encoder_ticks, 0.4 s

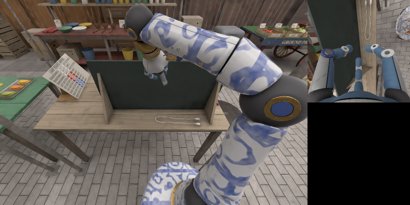R joints 46 24 103 87 128 -97 91, 463 118 479, 39 -27 -88, -67 57 -47, 35, tips 0 -25 146, 22 13 146, -22 13 146. Torso joints 568. Base. Head 0 46. Camera 20 151 774, 70 0 -72, 0 -100 0
2568,2317,3225,3036,3506,943,3085,35,0,-25,146,22,13,146,-22,13,146,568,0,0,2048,2048,2570

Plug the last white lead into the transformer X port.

2455,2502,2956,3075,3340,955,3372,35,0,-26,146,22,13,147,-23,12,147,568,0,0,2048,2046,2570
